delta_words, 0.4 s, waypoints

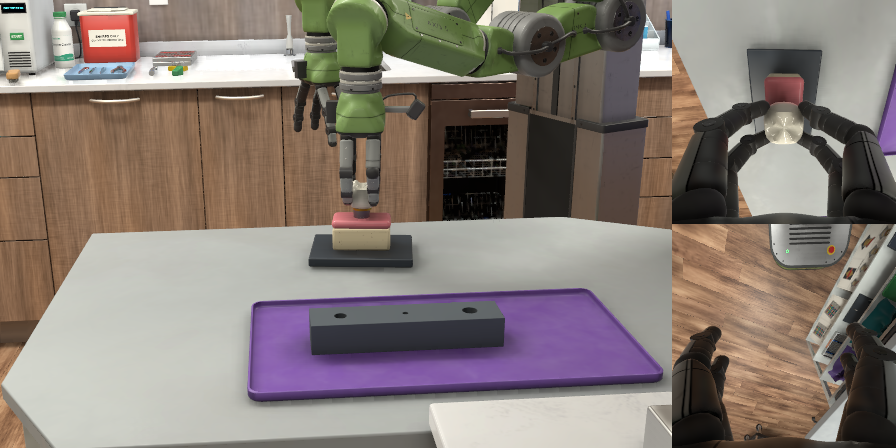R -29 341 1612, 0 100 0, 46 0 -89, 126, tips 18 -74 147, 18 74 147, -18 74 147, -18 -74 147. L 32 350 1222, 0 100 0, -8 0 -100, 28, tips 19 22 146, 18 -22 146, -18 -20 146, -18 20 146. Base. Camera 449, 0 31 95, 100 1 0

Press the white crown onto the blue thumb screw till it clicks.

R right 0 tipaway 0 L down 4 close 15t499483493i502525490m502522491r502477490 B500500500
